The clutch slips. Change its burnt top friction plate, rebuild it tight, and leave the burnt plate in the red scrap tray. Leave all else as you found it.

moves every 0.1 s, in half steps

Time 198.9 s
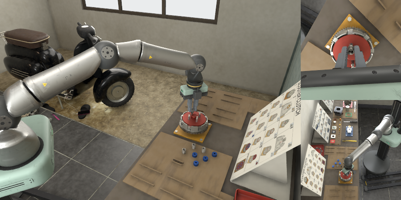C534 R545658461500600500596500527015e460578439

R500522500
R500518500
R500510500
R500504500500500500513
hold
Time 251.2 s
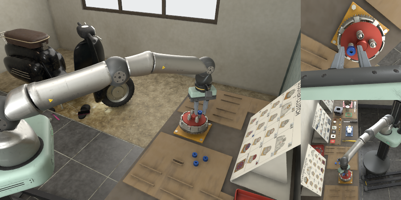C534 R554659456500600500403500476028e470587423

R500500500500384500500
R500500500500402500500
R500500500499448498500e500496504
R500500500499486498484
hold
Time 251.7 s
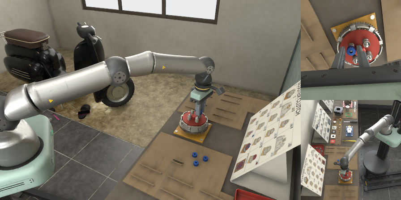C534 R554659456500600500431500427019e470586423

hold
hold
R500500500500520500500
R500500500500566500500
R500500500500602500490
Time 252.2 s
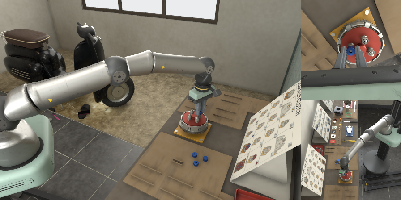C534 R554659456501600500411500455018e470586423

R500500500500614500500
R500500500500616500500
R500500500500616500500
R500500500500616500500
R500500500500618500500
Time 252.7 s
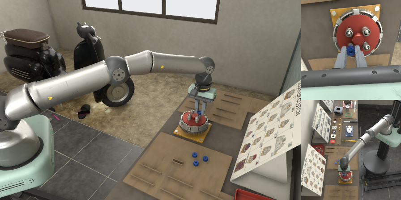C534 R554659456500600500420500560018e469587425

R500500500500618500500
R500500500500616500500
R500500500502616499500
R500500500502618499500
R500500500500618500500
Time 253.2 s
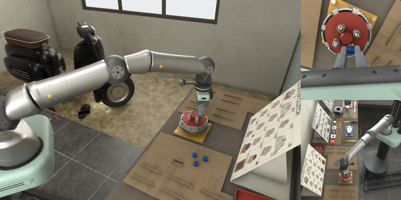C534 R554659456500600500508500600018e469587427

R500500500500618500500
R500500500500618500500
R500500500500618500500
R500500500500620500490
R500500500502618499490
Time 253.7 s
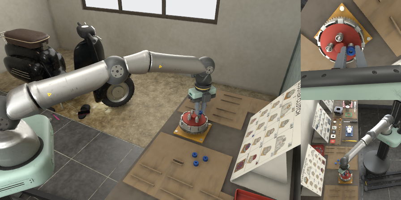C534 R554659456500600500597500526018e468588429

R500500500502616499491
R500500500500618500500
R500500500500620500500
R500500500500618500500
R500500500500598500500
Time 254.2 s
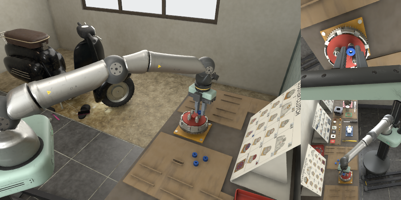C534 R554659456500600500567500426019e468588430

R500500500500554500500
R500500500500518500510
R500500500500504500509
hold
hold
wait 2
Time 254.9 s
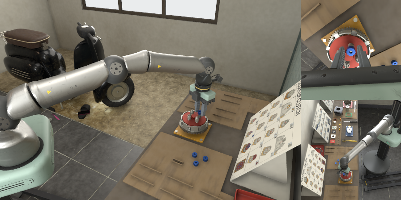C534 R554659456500600500555500416028e467588430

R500480500
R498460497500492500500
R494456478500460500500e490458506
R491468459500426500500e483440503
R486478443500406500500
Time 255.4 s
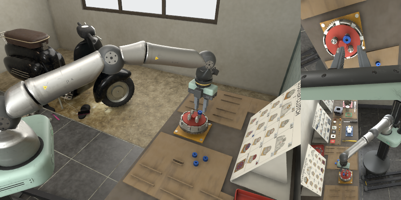C534 R553651451500600500577500437028e465579431

R482488432500398500500
R480498429500394500500
R480504429498394501500
R482510428498394501500
R481516430500394500500
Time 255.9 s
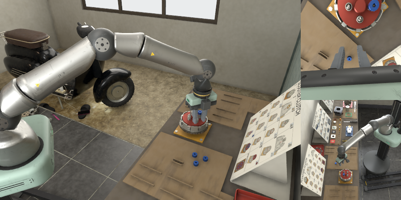C534 R547651430500600500591500541028e462562422

R482522432500394500500
R483530434500394500500
R484540440500394500500
R487548450500394500500
R491558464498396501500
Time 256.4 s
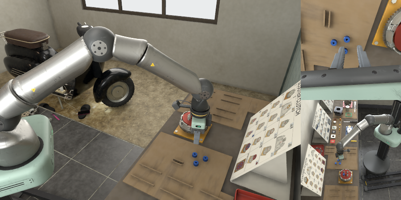C534 R543662414500600500512500599028e464557408

R494562478498406501500
R497548490500428500500
R499532498500454500500
R500514500499478498500
R500504500
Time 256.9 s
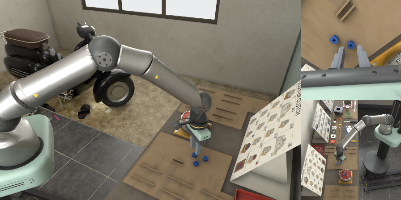C534 R542672412500600500464500593028e468562403

hold
hold
R500522500
R500540500
R500538500
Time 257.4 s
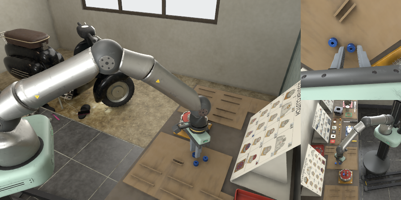C534 R542676412500600500464501593028e469565403

R500524500
R500512500
R503506501500500500486
R500502500
hold
hold
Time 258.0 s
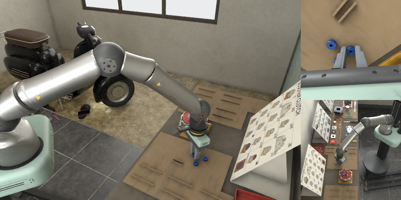C534 R542680412501600500464501593018e470567403

R500500500500500500493
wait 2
R500478500
R500454500500492500500
R500438504500452500500
R500436512501412502500
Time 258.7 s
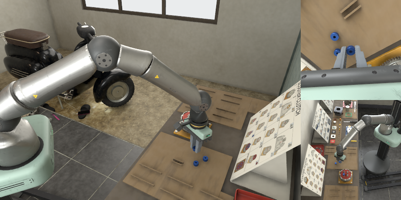C534 R542669413501600500442500581018e468562401

R499434523501394502504
R499436535500388500500
R498446549500386500500
R499454556500388500500
R500466564500388500500
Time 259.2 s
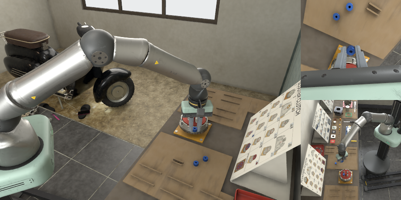C534 R542654425500600500401500487019e465556397

R498472570500388500500
R498482573500388500500
R498490573500386500500
R498498573500386500500
R498508570502390499500
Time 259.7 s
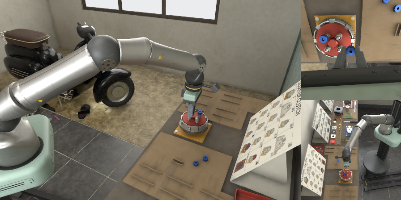C534 R541650443500600500457500410019e467561401

R499520558502402499500
R499526542500418500500
R499518523500452500500
hold
hold
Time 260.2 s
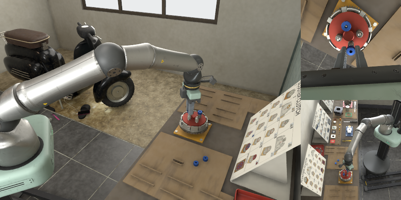C534 R541655453500600500515500401019e470568405

hold
R500504500
R500508500
R500510500
R500512500
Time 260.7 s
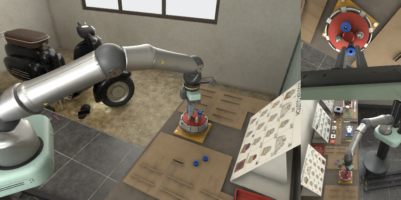C534 R541656453500600500515500401019e470568405

R499512498
R500510500
R500508500
R502506499500508500500
R502506499500550500500
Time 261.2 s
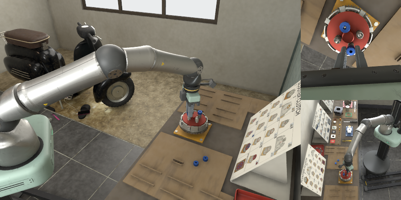C534 R541658453500600500507500400019e470569405

R502506499500594500500
R500506500500612500500
R500506500500616500500
R500506500498618501500
R500506500498618501500
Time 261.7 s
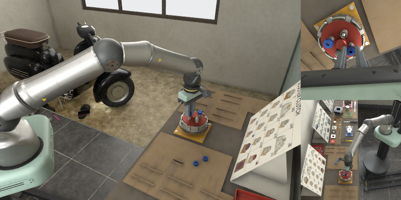C534 R541658453500600500415500447018e468567410

R500506500500618500500
R500506500500618500500
R500506500498618501500
R501506502500618500500
R503506501500616500500
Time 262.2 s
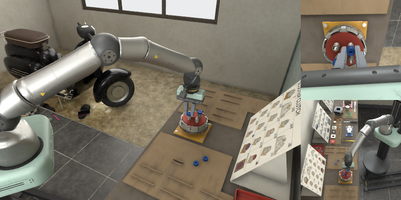C534 R541658453500600500415500553018e465565417

R502506499500618500500
R502506499500618500500
R502506499500618500500
R502504499500618500500
R502504499500618500500
